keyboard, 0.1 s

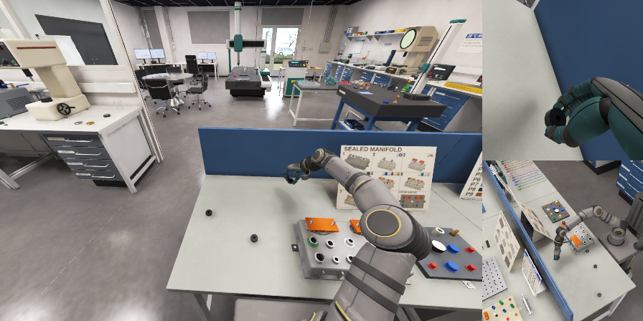R 239 533 569, 1 100 1, -57 0 82, 21, tips 12 21 104, 20 55 105, 5 54 105. Base. Camera 638, 0 59 81, 100 0 0

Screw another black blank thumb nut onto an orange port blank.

> d13 r4 s12 q1 x15 thumb 0 -2 1 index 0 1 1
